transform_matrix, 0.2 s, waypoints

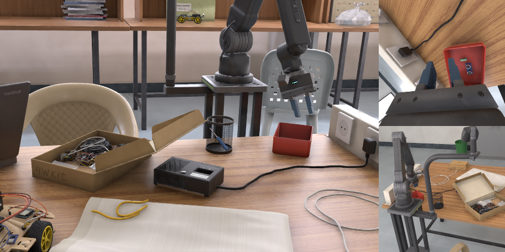R 326 112 886, 43 17 -89, -48 -79 -38, 29. Camera 1523 -513 1249, -93 22 -31, 22 98 3
matrix: 0.770 -0.476 0.425 0.326 -0.584 -0.794 0.170 0.112 0.257 -0.379 -0.889 0.886; gripper: 0.029

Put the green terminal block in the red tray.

done
